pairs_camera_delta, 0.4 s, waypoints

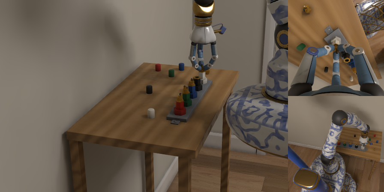R 202 -104 1675, 2 92 39, 7 39 -92, 10, tips 0 -13 145, 11 6 145, -11 6 145. Base. Camera 625, -3 -92 -38

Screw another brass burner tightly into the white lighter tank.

position x=+0 y=+1 z=+0 rotation rx=+0.8 ry=+34.9 rz=+14.6 grip=-10 thumb thumb_x=+0 thumb_y=+16 thumb_z=-8 index index_x=-20 index_y=-11 index_z=-13 middle middle_x=+20 middle_y=-12 middle_z=-14 | base forward=+0 left=+0 turn_left=+0.0
